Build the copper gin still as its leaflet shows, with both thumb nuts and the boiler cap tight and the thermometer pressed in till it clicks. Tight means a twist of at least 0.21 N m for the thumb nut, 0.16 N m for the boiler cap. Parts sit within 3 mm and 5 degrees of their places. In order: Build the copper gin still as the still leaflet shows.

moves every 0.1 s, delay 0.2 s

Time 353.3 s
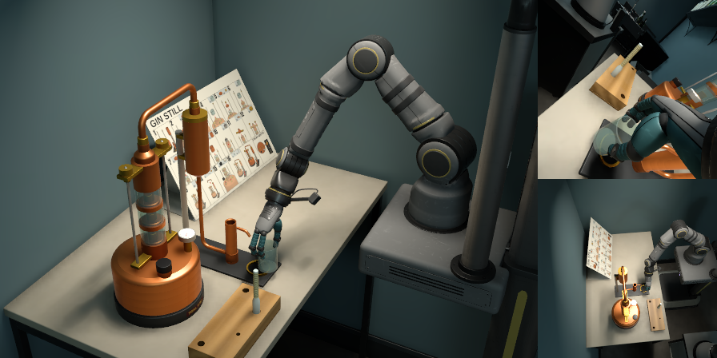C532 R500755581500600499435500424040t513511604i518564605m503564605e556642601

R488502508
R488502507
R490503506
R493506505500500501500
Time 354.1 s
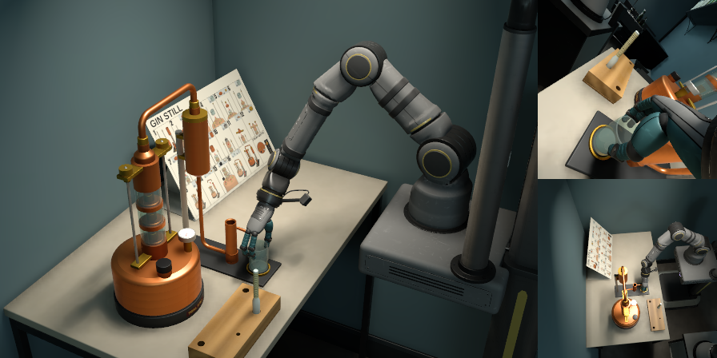C532 R495758584499600500435499424040t513511604i518564605m503564605e552645602

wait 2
R500501500t500508499i500495499m500496499
Rt500503500i500498500m500499500
Rt500499500i500501500m500501500
R500498501t500499500i500502500m500502500
R500487501500502499500t500499500i500502500m500502500
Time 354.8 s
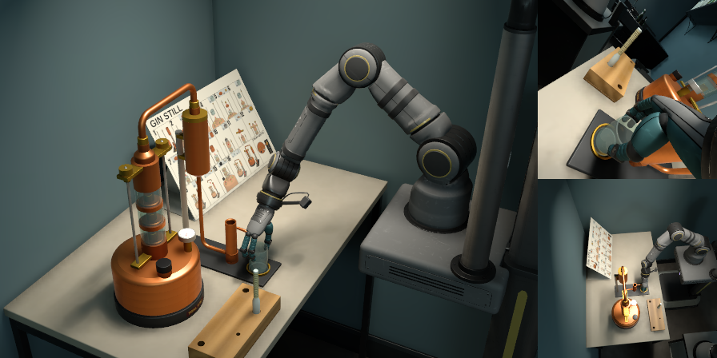C532 R495760584499600500435499424041t513510604i518564605m503564605e552647603

R500474500500504499500t500498500i500503500m500503500
R499465496500508500500t500495500i500507500m500507500
R498462488500511500500t500492500i500510500m500510500
R494461475500514500500t500495500
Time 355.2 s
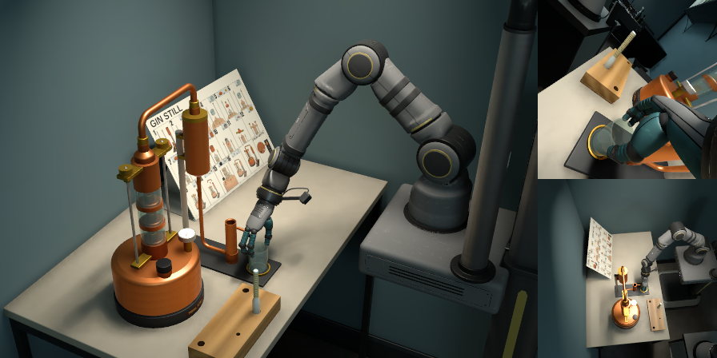C532 R495755584499600500433500426046t513508604i518567605m503567605e553644601

R492460461500515499500e520474472
R492463447499512499500e518477469
R495467439499508500500
R499472434499507500500
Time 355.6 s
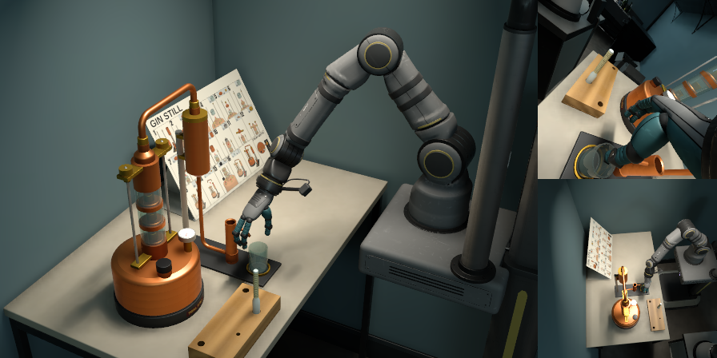C532 R492742575500600501422500437060t513503604i518576605m503576605e559635593

R503475433499510500500
R505479436499512500500
R506484443499513500500
R505492456499511500500
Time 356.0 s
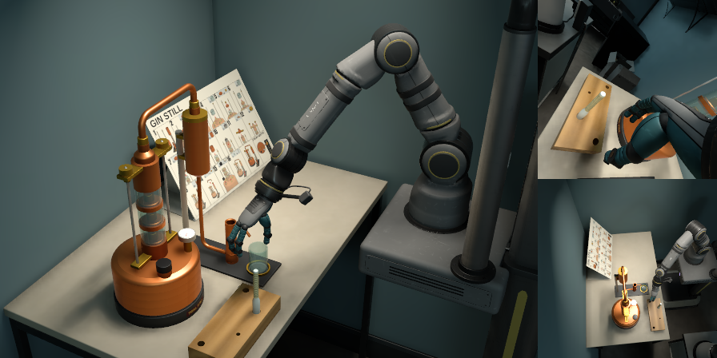C532 R492734556500600500417500444061t513503604i518576605m503576605e564629582

R504500470499508500500
R502505484500505500500
R501506493
hold
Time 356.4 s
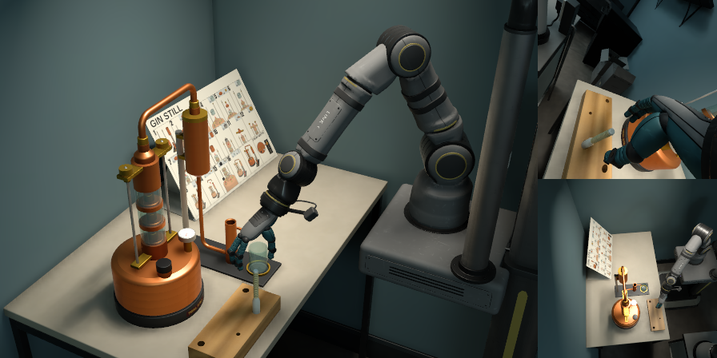C532 R493730540500600499410500456061t513503604i518576605m503576605e567627573

hold
hold
hold
R500504501t500504500i499497500m500497500
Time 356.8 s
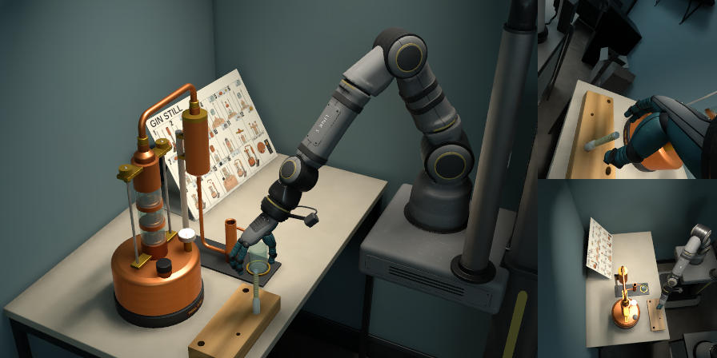C532 R493732538500600499409500457061t513503604i518576605m503576605e565628574

R499507501t500506500i499495500m500495500
R499509501t500506500i500495500
R499508500t500505500i500495500m500495500
R500508500t500505500i500495500m500495500
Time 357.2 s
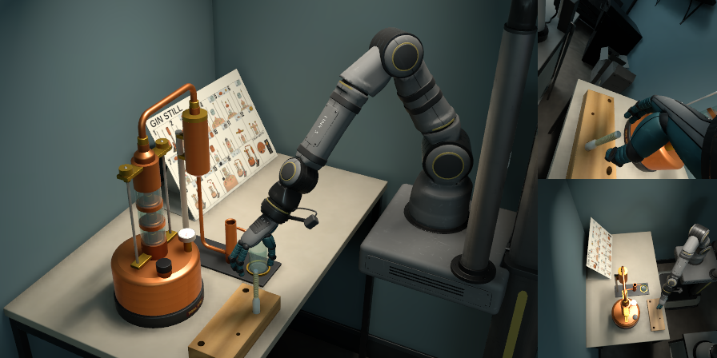C532 R493734538501600500409500457054t513507604i517573605m503573605e564629576

R500508500t500505500i500495500m500495500
R500508501i500495500m500495500
R500507501t499504500i500495500m500495500
R500506501t499504500i500495500m500495500
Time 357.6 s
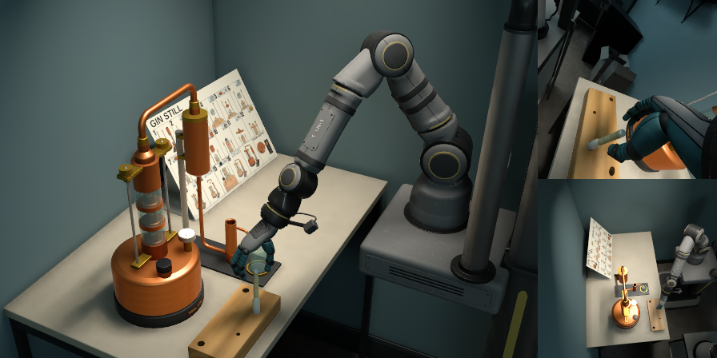C532 R493737538500600500410500457042t513512604i518567605m503567605e560631581

R500505501t500504500i500495500m500495500
Rt500504500i500495500m500495500
Rt500504500i500495500m500495500
Rt500504500i500495500m500495500
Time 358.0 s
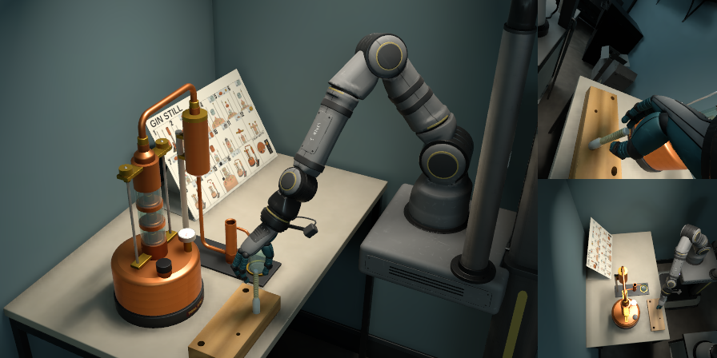C532 R493739538500600499410500457032t513516604i518561605m503561605e558633583

Rt500504500i500495500m500495500
Rt500504500i500495500m500494500
Rt500504500i500495500m500494500
Rt500504500i500494500m500494500
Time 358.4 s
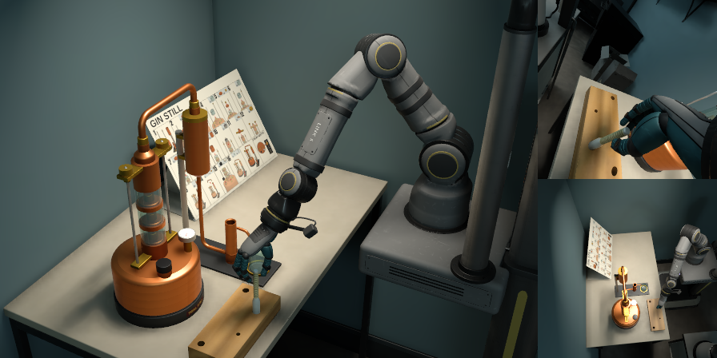C532 R493739538500600499410500457022t513521604i518555605m503555606e557634584

Rt500504500i500494500m500494500
Rt500504500i500494500m500494500
Rt500505500i500494500m500494500
Rt500505500i500494500m500494500
